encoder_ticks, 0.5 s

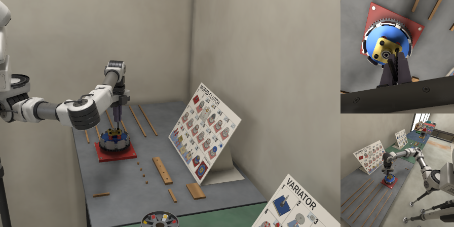R joints 54 98 -78 120 -77 97 -57, 645 46 148, 0 -1 -100, 82 57 0, 4. Torso joints 645. Base. Camera 347 -1602 903, 28 87 -40, 95 -30 3
2667,3160,1166,3414,1170,3152,1394,4,645,0,0,2048

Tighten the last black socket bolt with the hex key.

2668,3153,1170,3415,1166,3159,624,0,645,0,0,2048
